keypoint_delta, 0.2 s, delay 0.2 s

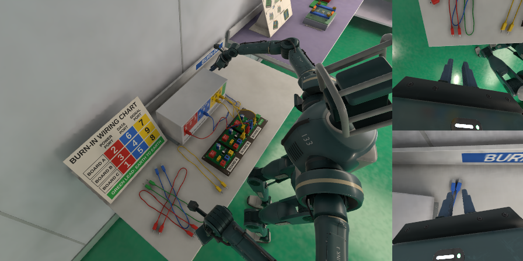R 108 963 1145, -54 82 21, 36 0 93, 22. L 53 826 153, -6 100 6, 79 1 61, 22. Base. Camera 1055, 1 82 57, 100 -1 0

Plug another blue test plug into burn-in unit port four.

R499529496498501464489501492 B500500500
